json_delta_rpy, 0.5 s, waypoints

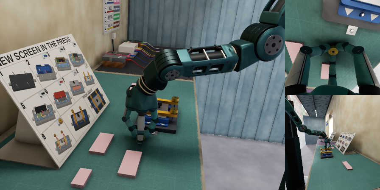R 134 460 19, 0 0 -100, -68 -73 0, 19, tips 0 -16 150, 16 9 151, -17 10 152. Base. Camera -486 620 408, 90 -23 -37, -23 -97 5

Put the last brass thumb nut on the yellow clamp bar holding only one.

{"arm": {"position": {"x": 21.9, "y": -7.2, "z": 60.2}, "grip": 0.12, "thumb": {"thumb_x": 0.0, "thumb_y": 25.3, "thumb_z": -15.8}, "index": {"index_x": -34.6, "index_y": -20.0, "index_z": -28.9}, "middle": {"middle_x": 36.5, "middle_y": -21.0, "middle_z": -30.6}}}
